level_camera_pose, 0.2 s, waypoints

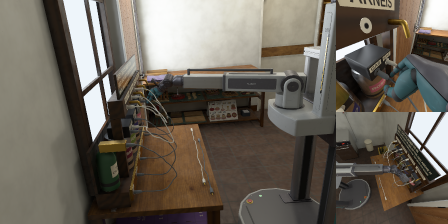R -181 504 1621, -60 79 -13, -22 0 98, 11, tips 16 26 122, 15 69 123, 7 34 81, -9 31 77, -18 32 69. Base. Camera 798, -3 34 94, 100 8 0
R455626655440579487478500598011t500500500i500500500m500500500r500500500l500500500 B500500500

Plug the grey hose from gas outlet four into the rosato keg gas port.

Rm499501503r500500501l500500502
